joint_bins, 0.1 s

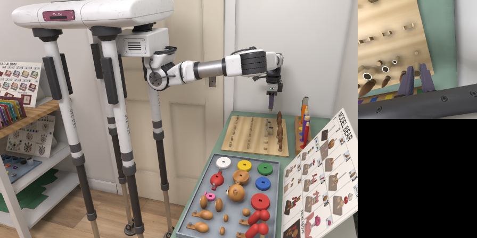R joints 9 101 -101 96 -80 78 -94, 661 331 93, 0 1 -100, 1 100 1, 15. Torso joints 643. Base. Camera 685 -1002 615, -33 85 -41, 94 33 -6

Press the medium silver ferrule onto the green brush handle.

128 131 132 119 132 134 119 0 128 128 128 128
